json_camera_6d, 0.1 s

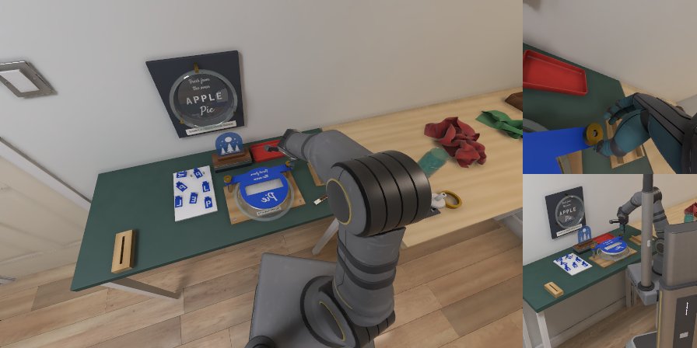R 123 -48 735, 1 60 80, 49 -70 52, 34, tips 9 14 104, 20 60 105, 5 62 105. Base. Camera 1460, 0 -60 -80
{"arm": {"position": [0.123, -0.048, 0.735], "rotation": [-0.873, -0.387, 0.297, 0.488, -0.699, 0.523], "gripper": 0.034, "thumb": [0.009, 0.014, 0.104], "index": [0.020, 0.060, 0.105], "middle": [0.005, 0.062, 0.105]}, "base": [0.000, 0.000, 0.000]}

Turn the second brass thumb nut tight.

{"arm": {"position": [0.083, -0.053, 0.738], "rotation": [-0.874, -0.389, 0.292, 0.487, -0.702, 0.520], "gripper": 0.032, "thumb": [0.013, 0.017, 0.104], "index": [0.020, 0.061, 0.105], "middle": [0.005, 0.062, 0.106]}, "base": [0.000, 0.000, 0.000]}
